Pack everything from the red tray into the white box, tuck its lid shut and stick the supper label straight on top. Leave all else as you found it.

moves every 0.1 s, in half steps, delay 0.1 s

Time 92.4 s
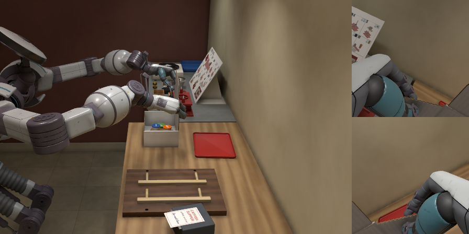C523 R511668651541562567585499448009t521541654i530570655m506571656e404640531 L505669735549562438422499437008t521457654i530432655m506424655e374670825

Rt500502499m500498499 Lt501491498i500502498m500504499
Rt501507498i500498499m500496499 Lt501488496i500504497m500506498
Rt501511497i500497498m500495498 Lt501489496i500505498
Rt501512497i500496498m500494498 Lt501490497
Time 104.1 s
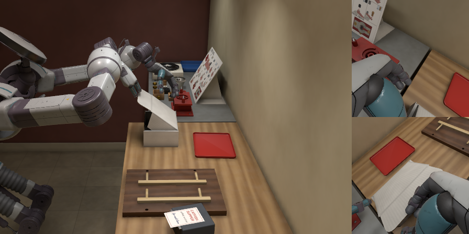C523 R456658701520571567551551431028t521534653i529580654m506583654e431634575 L499675728520574435435460435096t522500653i530384654m506383654e390672814

R500504500i500504501 L536534424503520527500e575490428
L531534421503520527500e571478428
R500504500i501505501 L525534419501520526500e563482428
L520536423501518526500
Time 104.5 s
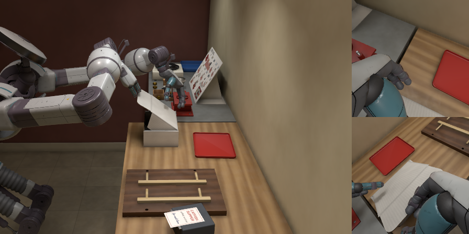C523 R455659701520572567551551430027t521534653i529580654m506582654e431634575 L506683709491576435436446446096t522500653i530384654m506383654e410669794

R500504500 L517532433501516522500
R500506500i501506501 L510528443501514517500
R497512501i500506502 L494522464501508510500
R495520501498500499500i500507502 L480516483
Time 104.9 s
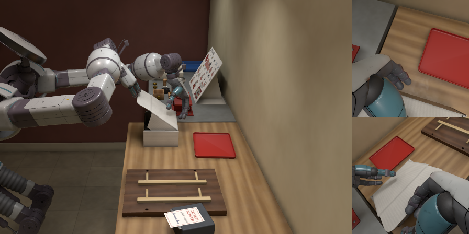C523 R455659701520572567551551431027t521534653i530580654m506582654e431634575 L508689697473573438439437452096t522500653i530384654m506383654e417669783

R495530501 L479510497
R495536504498502499500e503510499 L485506498
R499546502497502493500i501507501 L490508497
R503550502498502487500i501509502 Lm497505501
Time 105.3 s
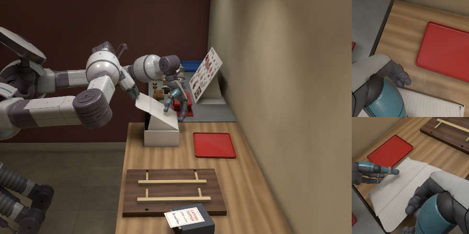C523 R453664701521572566550550430026t521534653i529579654m506582654e431636575 L504691695472574438438437453098t522500653i530384654m509380654e417670783

R510552503500502481500i501511502 Lm496507501
R516550505500500477500i501511502m501505502 Lm496509501
R520548505499500483500e504518505 Lm496510501
R526542504i500510502m501503501e503514499 Lm495510501
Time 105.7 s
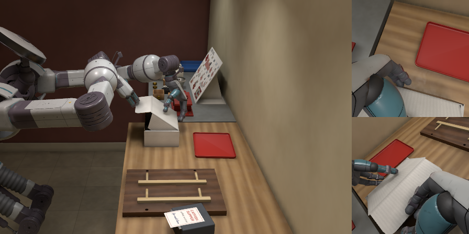C523 R454673701531570565555542428027t521534653i530581654m505581654e432639575 L504691694473574439437438453098t521500653i530384654m509379653e417670784

R530534504497500501500
R533526503496502507500m501501500 Lm496507501
R535518504497502512500i501504501m500499500 L497506498
R531512502496500514500 L497512501
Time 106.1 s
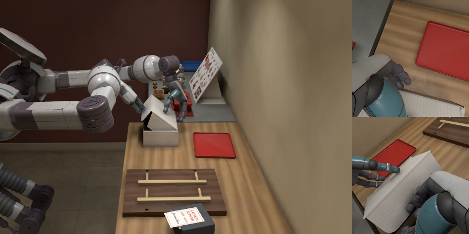C523 R461681702531571563554541427031t521534653i530586655m506584655e433643577 L504691694472574439438438453095t521500653i530384654m505385654e417671784

R521512501498500511500i501502500 L498520499m498505501e495504504
R509516501499502506500 L497526498m498504501
R501526498i500501500 L497528498m498503501
R498532499499500502500i500501500 L496534500m498502500
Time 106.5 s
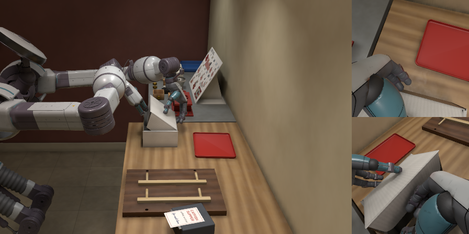C523 R463684702526574562550544426030t521534653i530586655m506583655e434645577 L504694694472574438438437453097t522502653i530384654m505386655e416672784

R498524499500500504500i500500501 L497534498t499497501m499502500
R497514501500500507500 L497534498
R493506500499500509500i500499500 L497532498501498503500t498493501m499501500
R491502499499498509500 L497528498t498490501
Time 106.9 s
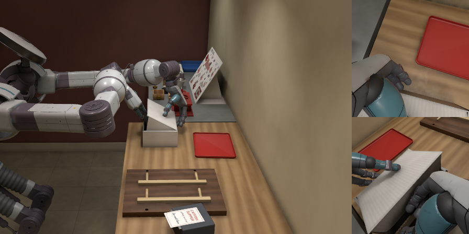C523 R462689702524575561549545425030t521534653i530585656m506583655e434647577 L504698695472573438439436453101t522507652i530384654m505386655e416674784

R497498498i501499499 L497522498t498488501m499501500
Lt498486502
R504500500500500500500i501500500 Lt498485502m498501501
R504500500 Lt498485502
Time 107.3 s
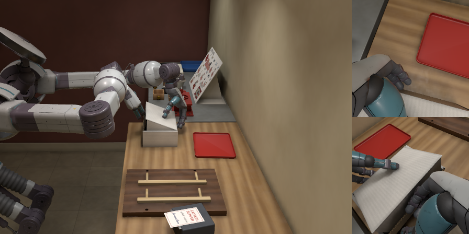C523 R460689702521576561548547426028t521534653i530582654m506583655e434648577 L504700695471573438439436453102t522507652i530384654m506384654e416675785

R503496499 L499512497t499489501i500502500m499501500
R493478496e496480495 L508502498i500506500m500500499
R484458495498498499500e495468497 L516488500t499487501i500509500
R493446496492494498500e495458504 L514466504502496501500t499487500i500510500m500499500
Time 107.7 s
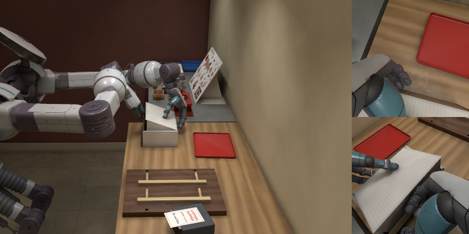C523 R460687702521576561547547426029t521533653i530582655m506583655e434646577 L505700694471573438440436453097t522503653i530387654m505384654e416675784

R507448500485488498500 L508450507502492501500t500489500i500510500
R520460505479482497500 L510444518500482504500t500489500i500511500
R526480511477478496500 L516446528499472509500t500489500i500511500
R530494513474478496500 L513450540502468513500t500490500i500511500
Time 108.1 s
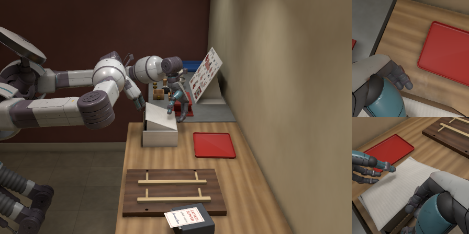C523 R460677701517582555554539426029t521533653i530582655m506583655e433638580 L507691696474572436444435449075t521487653i530400654m505383654e418670782

R532500512475480495500 L504454551501468514500t500491500i500511500e497464510
R531502511475480495500 L484460562501466514500t500492500i500511500e483472529
R531502511476480493500 L464466572498466515500t500492500i500511500e468472551
R532508512480482495500 L455476568499470513500t500492500i500505500e458470559
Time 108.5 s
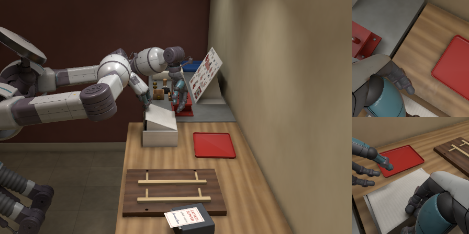C523 R467677703512590541567523429029t521534653i530582655m506583655e434633587 L508681707483571431466431437056t521475653i530414655m505383654e417663785

R532518509486488496500 L455486564500472512500t500492500i500504500e457478556
R518534506492494498500 L462492547498478511500t500492500e463476546
R498546499m500501500 L471498534499484509500t500501499i500503499m500503500e470478535
R492548498 L484498519500492504500t500502500i500501500m500502500e481482521
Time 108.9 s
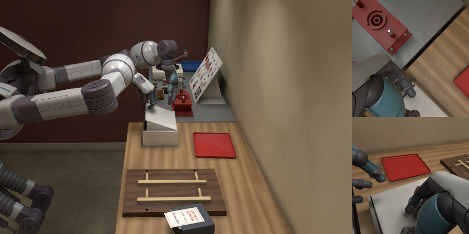C523 R472682704510595531574513434028t521534653i530582655m506581654e435633591 L499677721493569428487428432042t522465653i530421655m505383654e406657799

R492542498m500502500 Lt500499500m500504500
R496534500 L500500500t500499500m500507500
R498530499m499502501 Lt500498500m500510500
R498522499e501506498 Lt500498500m500511500
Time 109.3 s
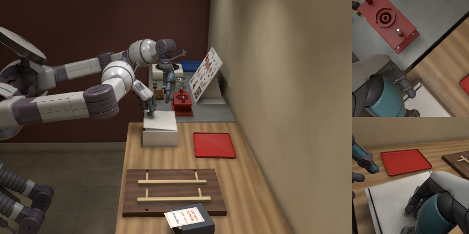C523 R471689704511594531574513434028t521534653i530582655m506581653e436636591 L498677722494569428490427432040t522466653i530422655m505388654e405656800

R500514500m499503502e499498497 Lm500511500
Re499498497 Lm500510500
R500504500 Lt500498500m500510500
Lm500511500
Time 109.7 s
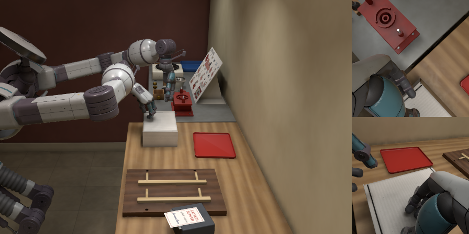C523 R471692704511594531574513434028t521534653i530582655m505582654e436637591 L498677722494569428490427432031t522464653i530422655m506402654e405656800

Lm500511500
Rm500503501 Lm500511500
Lt500501500i500501500m500499500
R500500500t500498500i500502500m501505501 Lt500496499i500503499m500499499
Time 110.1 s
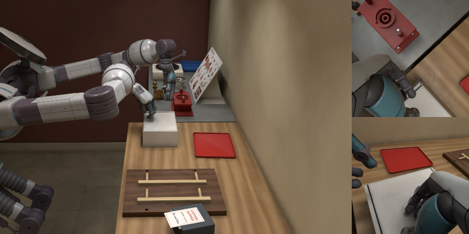C523 R471692704511594531574513434028t521534653i530582655m505582654e436637591 L498677722494569428490427432023t522462653i530422655m506416655e405656799

R500490500 Lt499500500i500499500m500503500
R500478496m501505501 Li500499500m500505500
R503472476499496497500m500500499
R505472452497492493500m500498499 Lm501500500
